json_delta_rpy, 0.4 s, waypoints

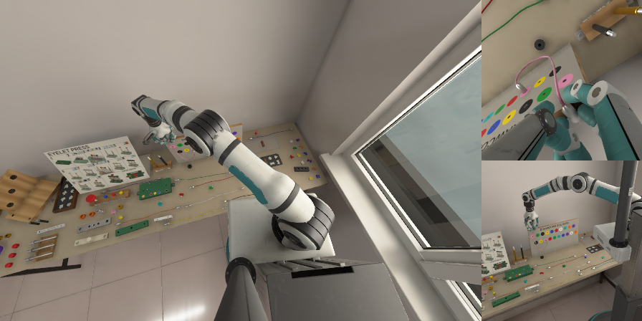R 561 539 276, 4 1 -100, 98 18 4, 38, tips 0 28 100, 15 -5 147, 16 21 146, -16 21 147, -15 -5 147. Base. Camera 8 185 996, 48 -4 -88, -8 -100 0

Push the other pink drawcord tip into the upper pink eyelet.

{"arm": {"position": {"x": -1.1, "y": -0.6, "z": -2.0}, "rotation": {"roll": 0.8, "pitch": -5.0, "yaw": 0.4}, "thumb": {"thumb_x": 0.0, "thumb_y": -0.1, "thumb_z": 0.4}, "index": {"index_x": -0.6, "index_y": 0.3, "index_z": -0.4}, "middle": {"middle_x": -0.2, "middle_y": 0.0, "middle_z": 0.0}, "ring": {"ring_x": -0.5, "ring_y": 0.0, "ring_z": -0.4}, "little": {"little_x": -0.4, "little_y": 0.2, "little_z": -0.1}}, "base": {"forward": 0.1, "left": 0.0, "turn_left": 0.0}}
